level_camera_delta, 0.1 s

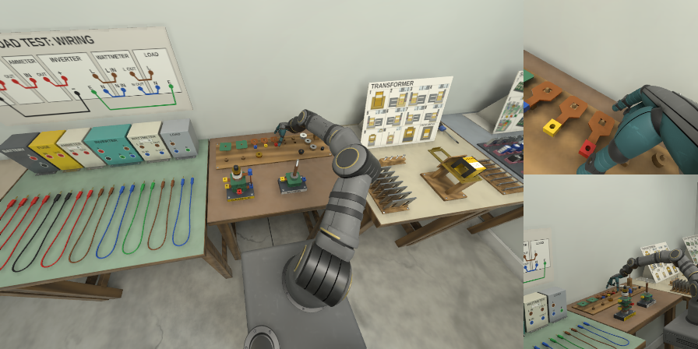R 77 571 675, -39 92 -7, -16 0 99, 57, tips 13 -8 104, 12 87 105, 5 36 62. Base. Head -10 52. Camera 613, 0 79 61, 100 0 0

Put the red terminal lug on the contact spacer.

R491519508500501500499t500500500i500500500m500500499 B500500500
